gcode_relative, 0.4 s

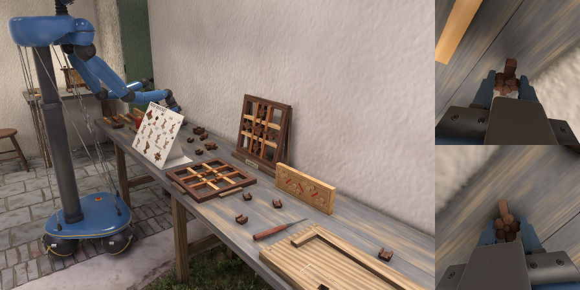R 680 -127 41, 33 -20 -92, -53 -85 0, 42. L 625 176 87, 36 -4 -93, 81 51 29, 42. Base. Camera -303 -2143 714, 50 79 -36, 84 -54 -1

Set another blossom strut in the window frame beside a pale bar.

T1 G91 G1 X-14.8 Y-32.6 Z75.5 A2.3 B-0.7 C5.9 S32.2
T2 G91 G1 X0.0 Y0.0 Z0.0 A0.0 B0.0 C0.0 S32.5
